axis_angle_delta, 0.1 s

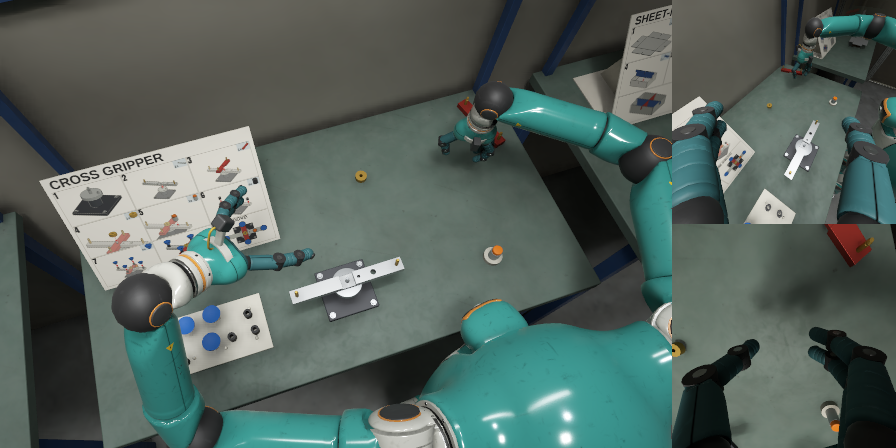R 573 -148 113, 13 -4 -99, -41 -91 -2, 55, tips 0 -36 146, 12 35 147, -12 35 146. L 388 339 403, 45 -75 -48, -86 -51 -2, 126, tips 0 75 145, 12 -74 147, -12 -74 147. Base. Camera 56 343 1108, 39 -13 -91, -31 -95 1

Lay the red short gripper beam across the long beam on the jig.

right position: 2.5 -4.5 -1.2; rotation: -0.03 -0.08 1.00 13.0; gripper: 5.5; thumb: 0.0 -0.1 0.0; index: 0.0 0.0 0.0; middle: 0.0 0.0 0.0
left position: 0.0 0.0 0.0
base: 0.0 0.0 0.0
